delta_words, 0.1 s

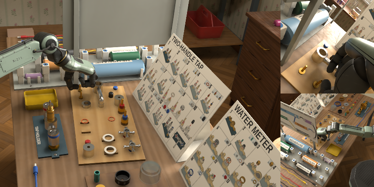R -147 875 1330, 6 100 2, 92 -6 39, 9, tips 23 36 129, 23 76 131, 8 52 90, -13 48 80. Base. Camera 929, 5 55 83, 100 -9 0

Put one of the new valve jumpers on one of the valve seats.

R down 15 tipaway 0 open 1t500500500i500500500m500500500r500500500 B500500500
